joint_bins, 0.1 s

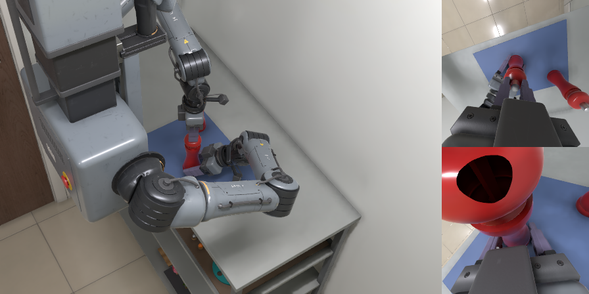R joints 66 13 -105 77 -45 28 25, 345 97 30, -49 59 -64, 77 64 0, 58. L joints 112 22 -121 127 -60 4 -17, 344 97 185, -1 0 -100, 46 89 0, 25. Torso joints 587. Base. Camera -275 -870 1566, 38 50 -78, 84 -54 6

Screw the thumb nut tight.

128 128 128 128 128 128 128 115 124 130 132 129 124 124 175 68 128 128 128 128
